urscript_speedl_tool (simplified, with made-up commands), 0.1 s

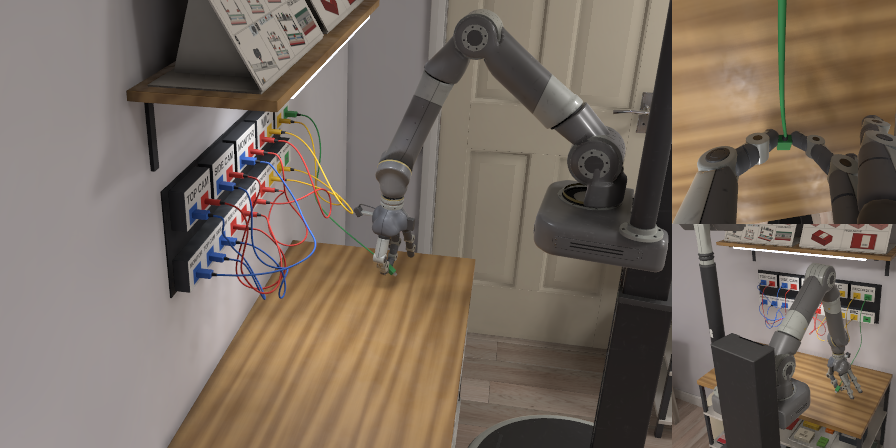R 145 1014 1911, -3 100 4, 44 -2 90, 13, tips 0 -18 175, 30 107 171, 0 18 177, -30 99 175. Base. Camera 1852, 0 42 91, 100 -1 0

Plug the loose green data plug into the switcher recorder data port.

speedl(in_tool([0.004, 0.000, -0.082, 0.00, 0.00, 0.00]), a=5)
rq_move(255)
set_thumb([0.000, 0.000, 0.000])
set_index([0.000, 0.000, 0.000])
set_middle([0.000, 0.000, 0.000])
set_ring([0.000, -0.010, 0.002])
set_base([0.000, 0.000, 0.00])
